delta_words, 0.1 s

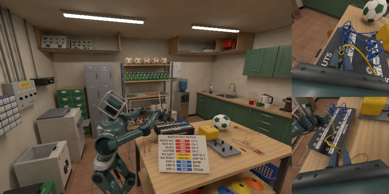R 212 589 1261, 48 70 52, 73 1 -69, 12. L 387 727 1572, 76 54 37, 43 0 -90, 13. Base. Camera 862, 0 23 97, 100 1 0

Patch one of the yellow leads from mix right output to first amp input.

R right 1 close 12 L right 2 down 12 away 1 tipaway 0 close 13 B500500500
